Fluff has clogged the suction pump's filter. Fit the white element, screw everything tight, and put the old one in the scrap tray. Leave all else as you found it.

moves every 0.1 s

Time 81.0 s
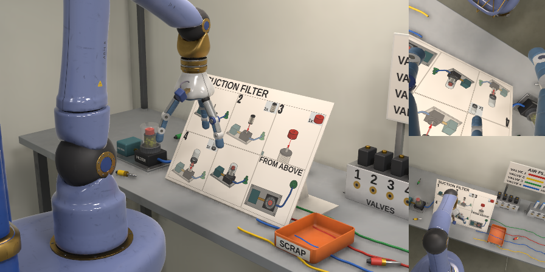C519 R495614585501600501434500575142t500418647i571541647m429541647e450520525

hold
R496500504500502500500t500506500i495497500m505497500
R491500509499505501500t500512500i490494500m510494500
R483500518499509501500t500511500i490494500m510494500
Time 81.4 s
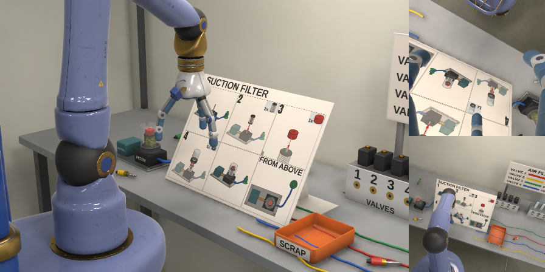C519 R492614588500600500438500579130t500427647i563536647m437536647e450520526

R474500527500513500500t500509499i491495499m509495499
R467500535500516500500t500506500i491495500m509495500
R466500538500516500500t500505500i490495500m510495500
R468500541500515500500t500506500i490494500m510494500
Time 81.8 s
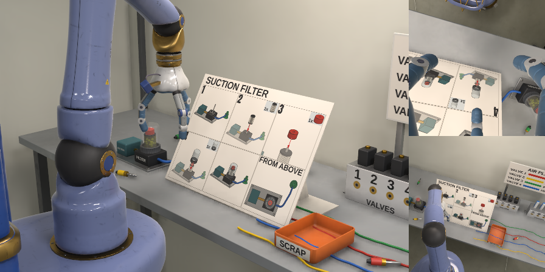C519 R479614603500600499458501591107t500435647i552530647m448530647e452521532

R469500542501515500500t500507500i490494500m510494500
R471500543501516500500t500508500i496498500m504498500
R474500545501516500500t500508500i496498500m504498500
R477500547501516500500t500508500
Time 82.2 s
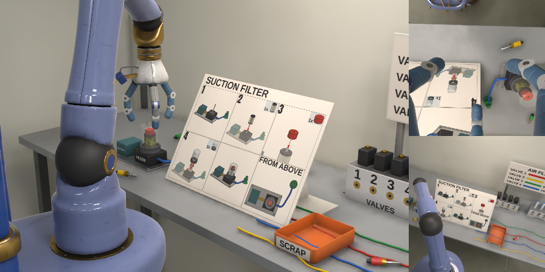C519 R466614623500600499481501598090t500445647i545526647m455526647e454525545

R481500549501516500500t500501500i492495499m508495499
R486500550501515500500t500515499i475485495m525485495
R492501551501515500500t500501500i501500500m499500500
R498501551501516500500t500501500
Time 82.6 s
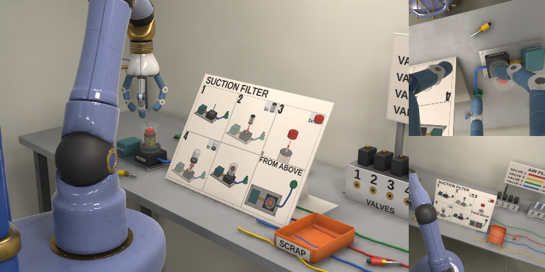C519 R461614644500600499504501600068t500453647i534519646m466519646e455534563

R504501549501516500500t500495500
R507505539501514500500
R507510528501510500500
R505509515502506500500
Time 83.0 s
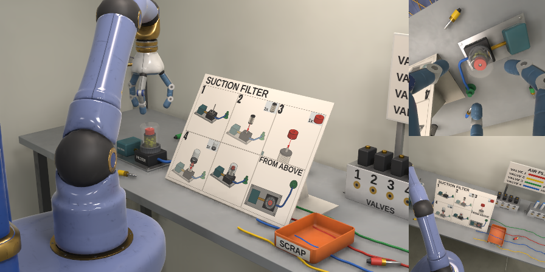C519 R463617659500600499522501597084t500450647i543525647m457525647e456547579

R503504506
hold
R501500500
hold
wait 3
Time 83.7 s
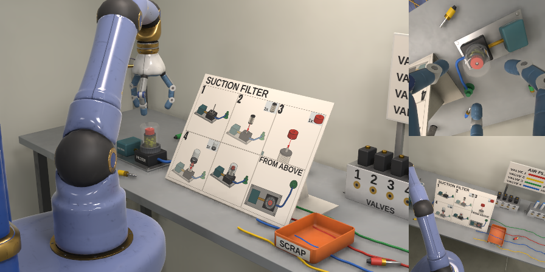C519 R463618660500600500524500597084t500450647i543525647m457525647e456548580

R500501499e499495501
Re499491502
R500500500e500488502
Re500487503
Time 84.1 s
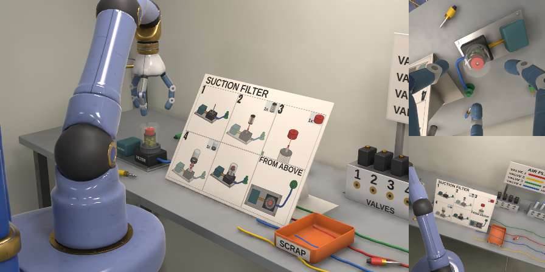C519 R464618660500600500524500597084t500450647i543525647m457525647e456545580

Re500485503
Re501484503
Re501484503
Re501485504
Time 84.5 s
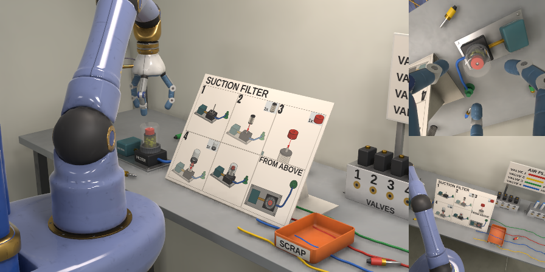C519 R464618660500600500523500597084t500450647i543525647m457525647e456538581

Re501485504
Re501485504
Re501487503
R500499499e500490503
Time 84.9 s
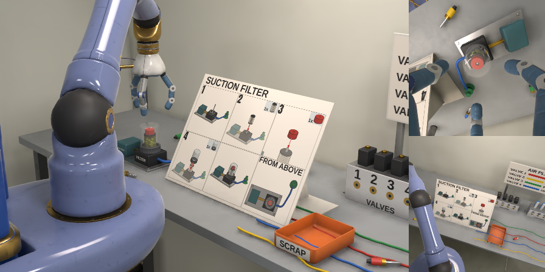C519 R464618660500600500523500597084t500450647i543525647m457525647e456532583

Re500493502
hold
hold
R500499500
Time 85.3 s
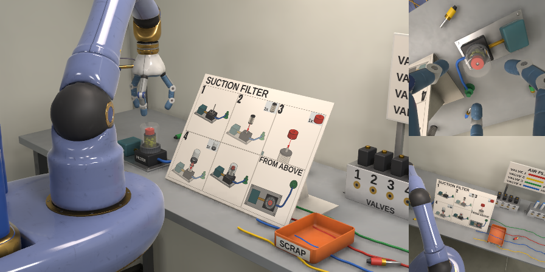C519 R464618660500600500523500597084t500450647i543525647m457525647e456530583

hold
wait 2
R500499499
R500499497 B501502500
R501500496 B502504500
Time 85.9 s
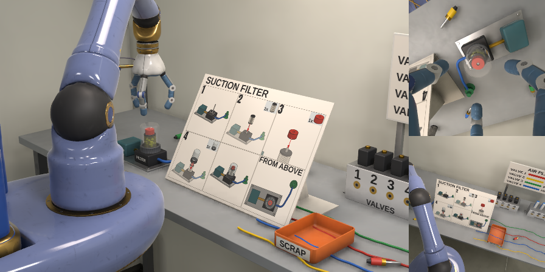C519 R463618660500600500523500597084t500450647i543525647m457525647e456530583

R502500495 B503505500
R502499492 B504506500
R502499490 B505508500
R502500489 B505510500
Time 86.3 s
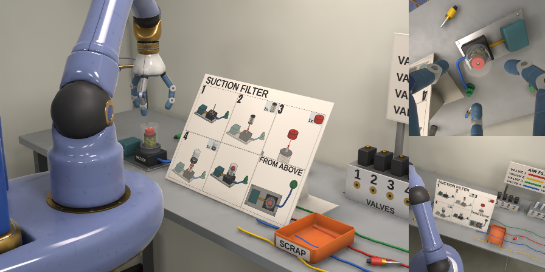C519 R464618660500600501523500597084t500450647i543525647m457525647e456527584

R502500489 B506511500
R503499487 B507512500
R504499486 B507512500
R503499485 B508513500
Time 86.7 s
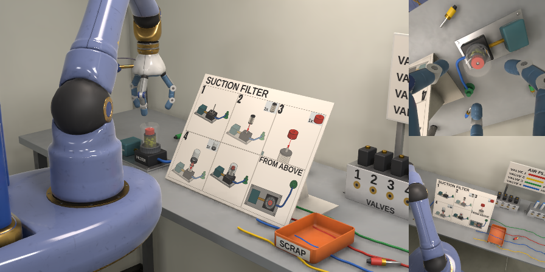C519 R464618660500600501523500597084t500450647i543525647m457525647e455523586

R503499484 B508514500
R503500485 B508514500
R503500484 B508514500
R503499484 B508514500
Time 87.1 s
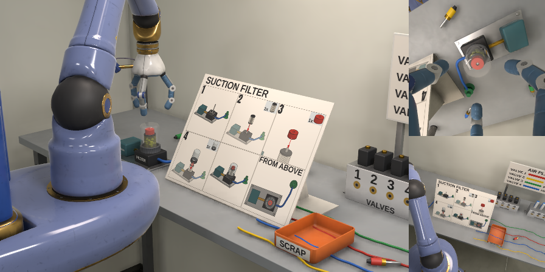C519 R464618660500600501523499597084t500450647i543525647m457525647e454519588

R504499485 B508514500
R503500486 B507513500
R503500486 B506512500
R503499487 B506511500
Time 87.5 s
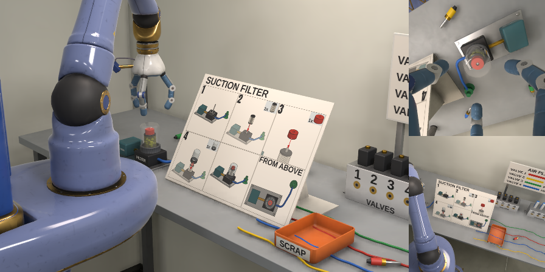C519 R463618660500600501523499597084t500450647i543525647m457525647e453515590

R502499489 B506510500
R502500491 B506509500
R502499492 B505508500
R502500493 B503506500
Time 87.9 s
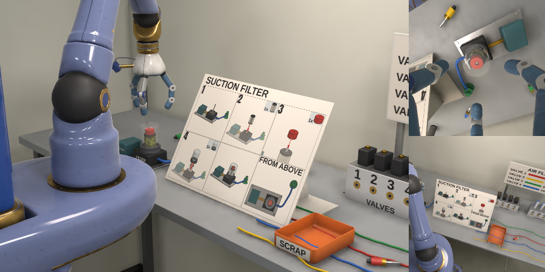C519 R464618660500600500523500597084t500450647i543525647m457525647e452513591

R501500495 B502504500
R500499496 B501503500
hold
hold
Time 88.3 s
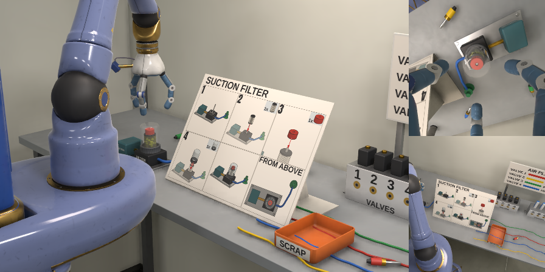C519 R463618660500600500523500597084t500450647i543525647m457525647e451513592

hold
hold
hold
R500502500500511500500t500503500i497499500m503499500
R500505501500525500500t500505500i496498500m504498500
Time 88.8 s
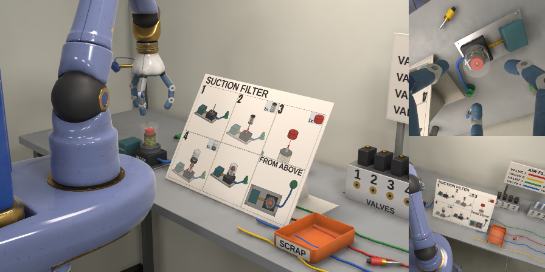C519 R463618660500600500530500595083t500450647i543525647m457525647e451513592

R500508501499538499500t500505500i496498500m504498500
R500509500499548499500t500505500i496497500m504497500
R500510500500553499500t500505500i496497500m504497500
R500510500500555499500t500510499i488493498m512493498
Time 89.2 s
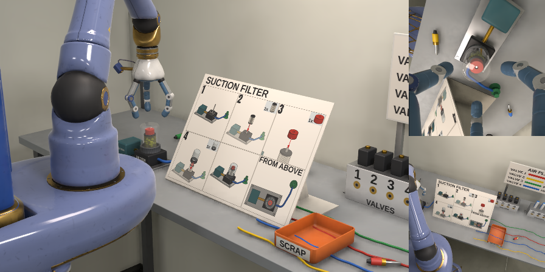C519 R463622660500600500583500556071t500457647i538522647m462522647e447514595

R500510500500555499500t500502500i498499500m502499500
R500510500500554499500
R500510500500553499500
R500509500501554499500
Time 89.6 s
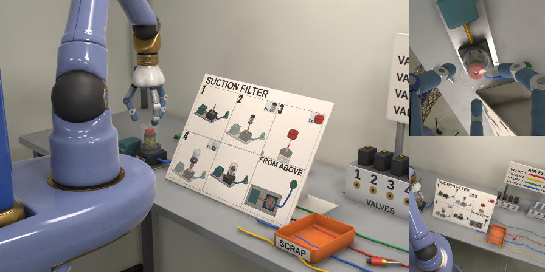C519 R463626661500600499597500477065t500459647i535520647m465520647e442516599

R500510499501555499500
R500510499500553500500
R500510500500553500500
R500510500500554499500
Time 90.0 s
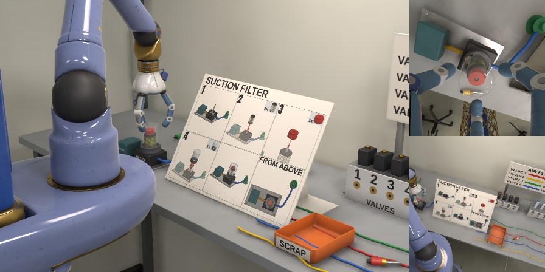C519 R463631660499600500549500413066t500459647i536520647m464521647e436519602

R499509500500554499500
R499510500500553499500
R500510500500545500500
R500509500500535500500e485511508
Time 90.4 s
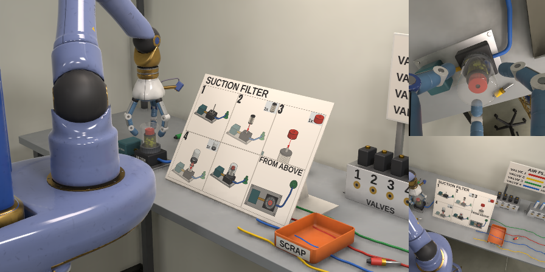C519 R463635661500600500475500403066t500459647i536520647m464521647e430523605

R500507499500519500500e486510507
R500505500500506499500e491506504
Re497503502
hold
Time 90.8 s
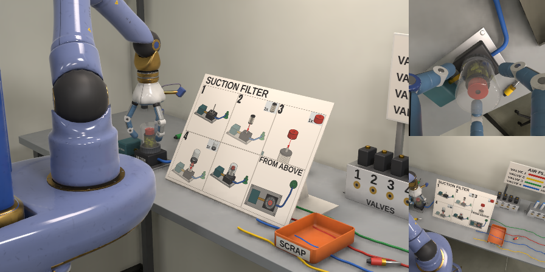C519 R463638660500600500459500409066t500459647i536520647m464521647e426526607

hold
hold
Rt500505500i496498500m504498500
hold
Rt500505500i496498500m504498500
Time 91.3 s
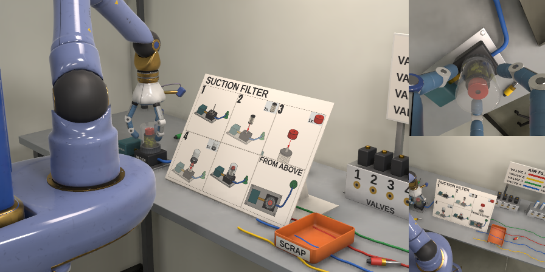C519 R463638660500600500459500409059t500463647i533519647m467519647e426526607

Rt500505500i496498500m504498500
Rt500505500i496498500m504497500
Rt500505500i496498500m504497500
Rt500505500i496497500m504497500
Rt500506499i493496498m508496498
Rt500518493i477487490m523487490
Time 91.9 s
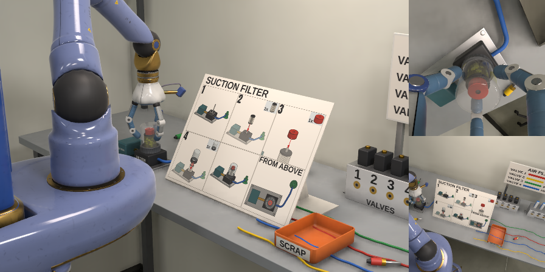C519 R463638660500600500459500409049t500469647i529517647m471517647e426526607

Rt500529486i465480479m535480479
R500500499500488501500t500531483i462478475m538478475
R500499499500466501500t500530484m537478476
R500499499500450500500i465476477m539481476
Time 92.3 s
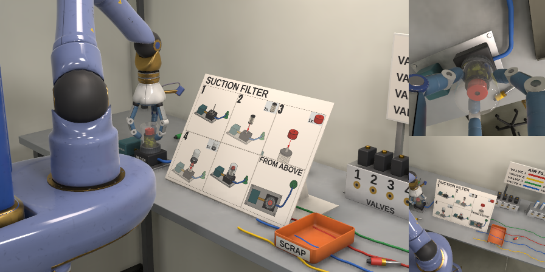C519 R464638660500600500491500400046t500470646i524519645m469512646e428525607

R499499499500444500500i468474478m541484476
R499499499500443501500t500530485i469474478
R500499498500444501500
R500499498500444501500
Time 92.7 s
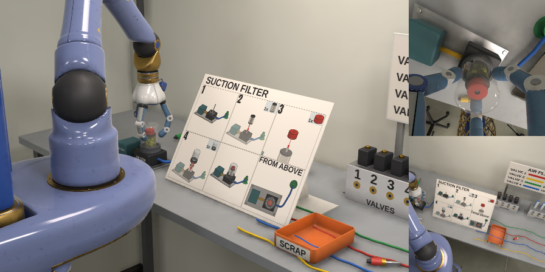C519 R463638660500600500568500427046t500470646i527516646m472515646e436522605

R501499499500444500500
R501499499500444501500
R501499499500445501500
R502499500500445501500
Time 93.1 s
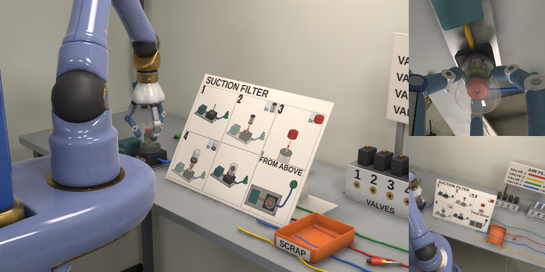C519 R463638660500600500600500502046t500470646i528516646m473516646e443521603

R502499500500445501500
R501499500500444501500
R501499500500444501500
R501499501500445501500
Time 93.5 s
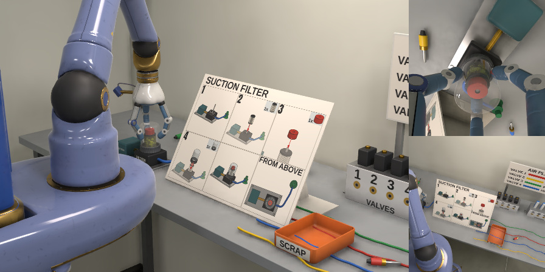C519 R463638660500600500565500576046t500470646i528516646m473516646e450520602

R501499501500444501500
R501499501500445501500
R501499501500445500500i464478477m537481477
R501499501500445500500
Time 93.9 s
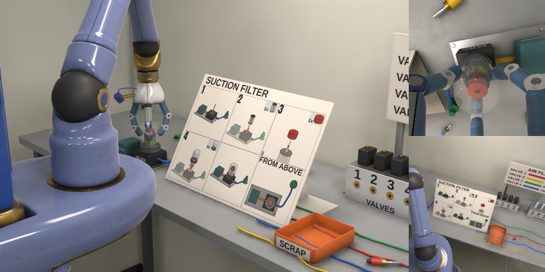C519 R463637660501600500488500599046t500470646i528515646m473516646e457520600

R500499501500444501500
R500499501500444501500
R500499501500445501500
R500499501500444500500
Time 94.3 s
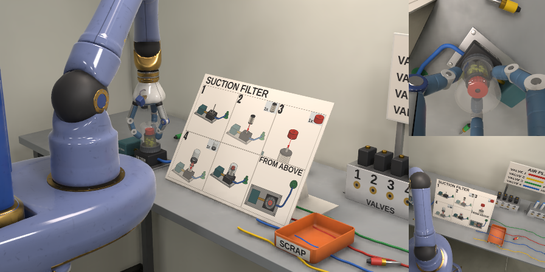C519 R463637660500600500418500557046t500470646i528516646m473516646e464522599

R500499501500445500500
R500499501500445501500
R500499500500445501500
R500499500500445501500
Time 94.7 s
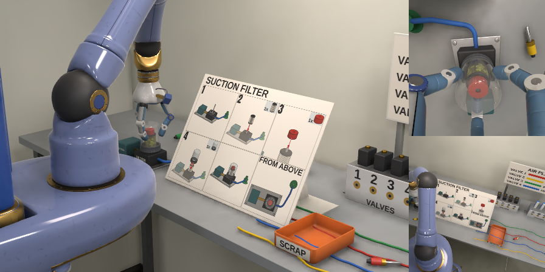C519 R463637660500600500403500477046t500470646i528516646m473516646e472524597

R500499500500445500500
R500499500501444501500
R500498500501445501500
R500498500500445501500
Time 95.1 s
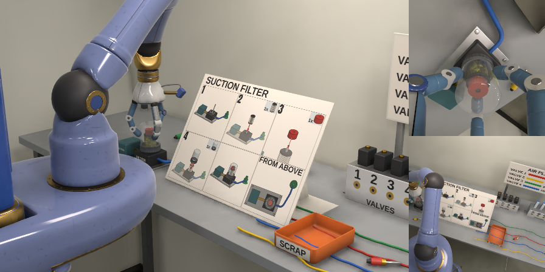C519 R463637660500600500452500412046t500470646i528516646m473516646e479528596

R500499500500445500500
R501498500500457500500m536479477
R501498500500479500500
hold
